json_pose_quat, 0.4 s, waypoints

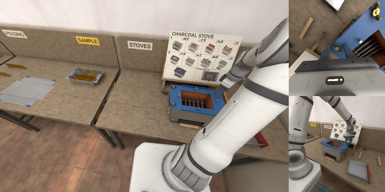R 461 -253 173, 0 1 -100, -68 73 1, 44. Base. Camera -1 157 674, 62 6 -78, 10 -100 0
{"arm": {"position": [0.461, -0.253, 0.173], "rotation": [0.000, 0.368, -0.930, -0.004], "gripper": 0.044}, "base": [0.000, 0.000, 0.000]}

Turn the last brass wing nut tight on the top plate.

{"arm": {"position": [0.464, -0.251, 0.173], "rotation": [0.000, 0.461, -0.888, -0.008]}}
